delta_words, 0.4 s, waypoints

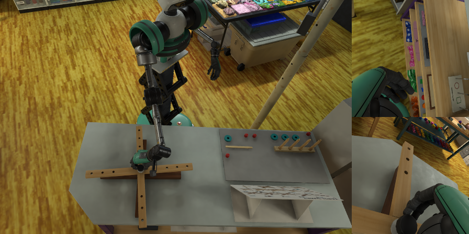R -96 1120 487, 0 100 0, -98 0 18, 29, tips 15 25 124, 24 69 125, 6 69 126, -10 42 56, -22 42 51. L 345 1131 1211, -50 41 -76, -71 -70 8, 52, tips 15 -13 124, 21 -80 125, 4 -81 125, -12 -80 121, -27 -83 110. Base. Camera 2077, 6 80 59, 100 -8 0

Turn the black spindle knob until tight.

R down 1 ccw 43 open 7t499495500i501505500m500506500r500500500l501499501 L right 0 tipaway 0t500501500i500500500m500499500r500500500l500501500 B500500500
